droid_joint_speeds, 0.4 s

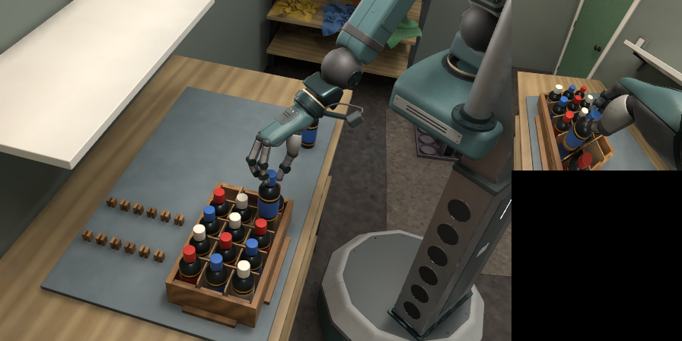R joints -85 27 117 -14 14, 92 588 1030, -13 25 -96, 29 94 21, 16, tips 15 30 124, 22 60 126, 4 62 126. Torso joints 698. Base. Camera -409 1058 1690, 55 -47 -69, -62 -78 4

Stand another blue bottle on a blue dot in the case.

[0.00, 0.31, -0.03, -0.25, 0.00, 0.98, 0.000, 0.000, 0.000, 0.000, 0.000, 0.000, 0.000, 0.000, 0.000, 0.000, 0.000, 0.000, 0.000]
